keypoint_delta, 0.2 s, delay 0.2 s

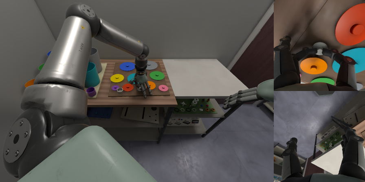R 414 327 211, 0 100 0, -76 0 64, 126, tips 0 -75 145, 23 74 147, 0 74 147, -23 74 147. L 24 545 561, 0 100 1, -64 -1 77, 10, tips 0 16 128, 23 -82 143, 0 -12 130, -23 -91 139. Base. Head 40 45. Camera 562, 0 71 70, 100 0 0

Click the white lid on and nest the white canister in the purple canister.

R500500500 L486477498507501493493501508t500488494i500504501m500520488r500509505 B500500500 E499500
